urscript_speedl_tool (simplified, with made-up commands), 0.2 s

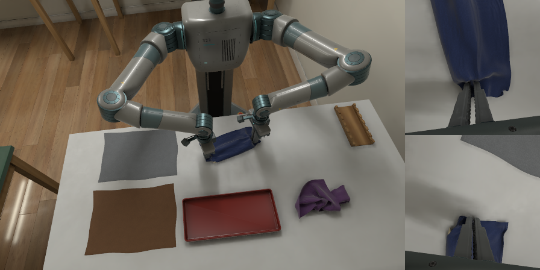R -42 1060 519, 0 100 0, -31 0 95, 4. L 189 1059 597, 0 100 0, -31 0 95, 8. Base. Camera 1934, -5 86 51, 100 6 0

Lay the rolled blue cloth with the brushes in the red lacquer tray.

right: speedl(in_tool([0.001, 0.000, -0.005, 0.00, 0.00, 0.00]), a=5)
right: rq_move(250)
left: speedl(in_tool([0.000, 0.001, -0.005, 0.00, 0.00, 0.00]), a=5)
left: rq_move(239)
set_base([0.000, 0.000, 0.00])
